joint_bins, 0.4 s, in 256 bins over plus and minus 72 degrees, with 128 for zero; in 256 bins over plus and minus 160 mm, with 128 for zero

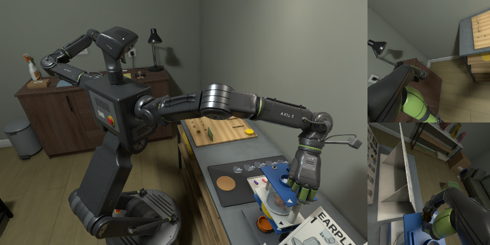R joints 6 120 -48 62 104 -91 117, 120 -771 274, 1 2 -100, -95 -31 -1, 17, tips 15 30 124, 24 62 126, 6 62 125, -10 41 57, -22 41 51. L joints 62 115 -35 112 109 -75 7, 312 482 386, 0 0 -100, -100 0 0, 96, tips 15 12 123, 21 -106 124, 4 -106 125, -13 -107 122, -28 -104 102. Torso joints 394. Base. Camera -415 -793 815, 61 57 -55, 67 -74 -3

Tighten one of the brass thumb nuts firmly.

133 131 124 135 125 133 124 56 125 112 132 130 138 131 128 138 131 129 128 128 128 127 128 128 128 128 128 128 128 128 255 128 128 128 128 128 128 128 128 128 128 128 128 128 128 128 128 128 128 128
